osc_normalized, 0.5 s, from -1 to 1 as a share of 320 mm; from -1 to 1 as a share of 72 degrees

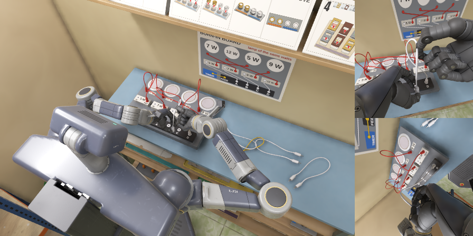R 421 -24 274, 17 98 8, 20 4 -98, 0, tips 17 39 107, 19 52 108, 7 45 62, -10 43 56, -22 42 51. L 389 -9 158, -3 -48 -88, -98 -14 11, 19, tips 15 -30 124, 24 -64 125, 6 -64 125, -10 -40 66, -21 -39 59. Base. Camera -112 -419 1202, 44 33 -83, 47 -88 -9

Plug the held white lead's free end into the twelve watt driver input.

[0.000, -0.001, 0.000, 0.000, 0.000, 0.000, 1.00, 0.000, 0.000, 0.000, 0.000, 0.000, 0.000, 0.000, 0.000, 0.000, 0.000, 0.000, 0.000, 0.000, 0.000, 0.000, 0.001, -0.007, -0.002, 0.000, 0.000, 0.000, 0.76, 0.000, -0.013, 0.000, 0.000, 0.015, 0.000, 0.000, 0.017, 0.000, 0.000, 0.000, 0.000, 0.000, 0.000, 0.000, 0.000, 0.000, 0.000]
